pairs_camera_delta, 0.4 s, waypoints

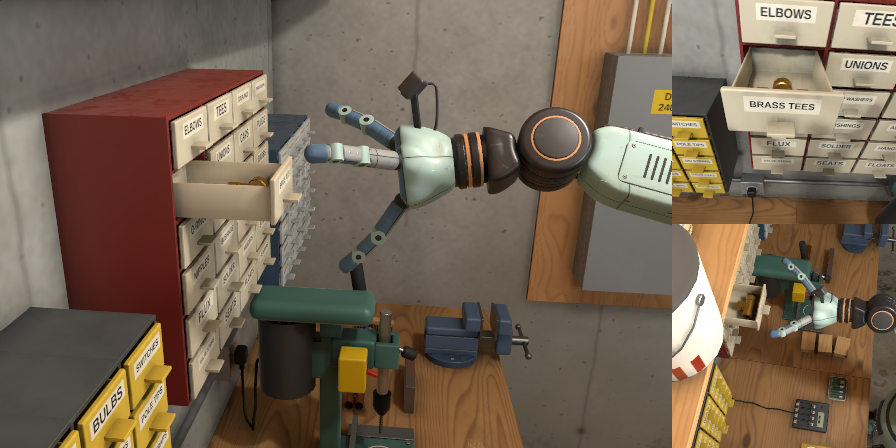R -18 -51 714, -98 11 15, 16 13 98, 142, tips 0 -109 127, 95 55 129, -95 55 129. Camera 1782, 1 -94 -33

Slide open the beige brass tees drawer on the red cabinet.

position x=-3 y=-15 z=-6 rotation rx=+34.7 ry=-3.3 rz=-1.8 thumb thumb_x=+0 thumb_y=+1 thumb_z=+1 index index_x=+0 index_y=+0 index_z=+0 middle middle_x=+0 middle_y=+0 middle_z=+0
